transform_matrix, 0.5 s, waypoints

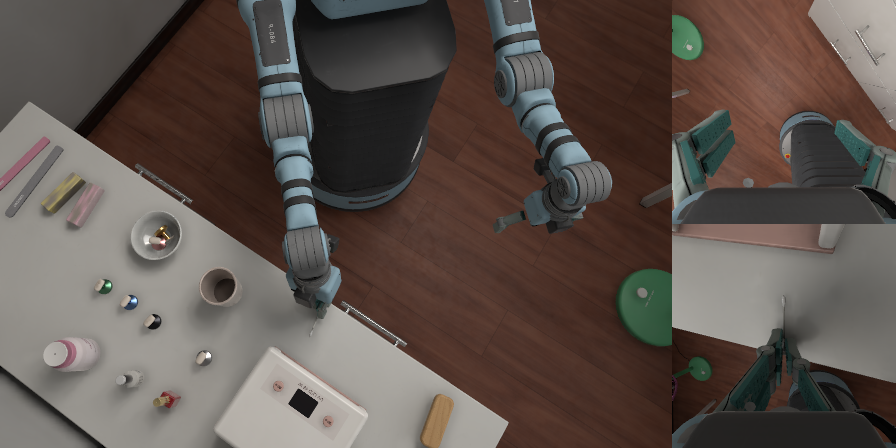R 627 -223 20, 28 2 -96, -55 -81 -18, 3. L 552 212 37, 0 0 -100, 0 -100 0, 120. Camera 730 -217 1007, -25 5 -97, 20 98 0
right matrix: 0.785 -0.553 0.280 0.627 -0.581 -0.814 0.019 -0.223 0.217 -0.178 -0.960 0.020; gripper: 0.003
left matrix: 1.000 0.002 0.000 0.552 0.002 -1.000 -0.001 0.212 0.000 0.001 -1.000 0.037; gripper: 0.120

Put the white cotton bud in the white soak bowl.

right matrix: 0.772 -0.543 0.331 0.627 -0.581 -0.814 0.018 -0.224 0.259 -0.206 -0.943 0.049; gripper: 0.000
left matrix: 1.000 0.003 0.000 0.552 0.003 -1.000 -0.001 0.212 0.000 0.001 -1.000 0.037
